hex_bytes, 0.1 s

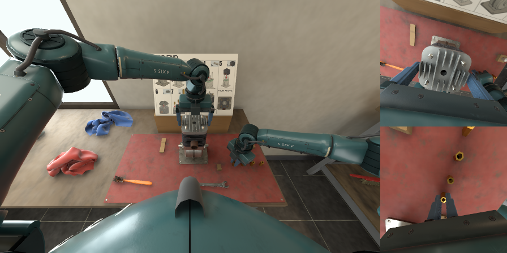R 217 564 304, 0 100 0, 51 0 -86, 12. L 17 365 377, -1 100 1, 100 1 0, 110. Base. Head 0 46. Camera 592, 0 72 70, 100 0 0

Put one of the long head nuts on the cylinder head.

800800800800800800FFF800800800800800800000800800800800800
